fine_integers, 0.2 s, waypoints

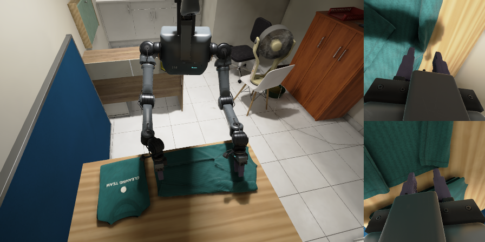R 720 -138 860, 34 7 -94, 92 19 35, 36. L 710 316 891, 50 10 -86, 84 17 51, 39. Base. Camera 1166 -19 1838, -67 0 -75, -1 100 1
71952,-13804,86020,18232,22375,4064,3552,70975,31574,89148,17313,21244,5877,3868,0,0,0

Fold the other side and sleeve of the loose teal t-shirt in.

72353,-13592,86117,18137,22260,4216,3552,71177,33167,89383,17110,20995,6222,3868,4,3,0
